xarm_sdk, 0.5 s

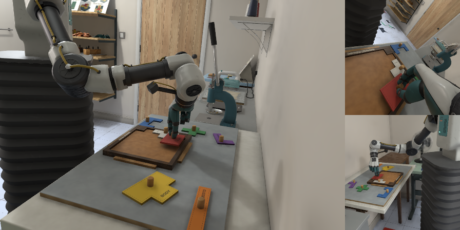R 425 -372 901, 0 0 -100, 12 99 0, 8, tips 15 35 124, 24 59 126, 7 58 126, -10 42 56, -22 42 51. Base. Camera 200 -1107 1204, 27 92 -30, 96 -26 8
arm.set_servo_cartesian([424.8, -371.6, 901.1, -179.9, 0.1, 172.9])
arm.set_gripper_position(73)
arm.move_thumb(15.4, 35.0, 124.2)
arm.move_index(24.1, 58.5, 125.6)
arm.move_middle(6.8, 57.8, 125.8)
arm.move_ring(-10.0, 42.3, 56.2)
arm.move_little(-22.0, 41.9, 50.8)
base.move(0.0, 0.0, 0.0)

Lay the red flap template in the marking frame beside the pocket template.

arm.set_servo_cartesian([425.1, -371.4, 896.7, -181.9, 0.5, 172.2])
arm.set_gripper_position(0)
arm.move_thumb(15.5, 43.7, 121.5)
arm.move_index(23.2, 55.0, 124.4)
arm.move_middle(6.5, 53.1, 123.8)
arm.move_ring(-10.0, 42.3, 56.4)
arm.move_little(-21.6, 41.7, 51.2)
base.move(0.1, 0.1, 0.0)
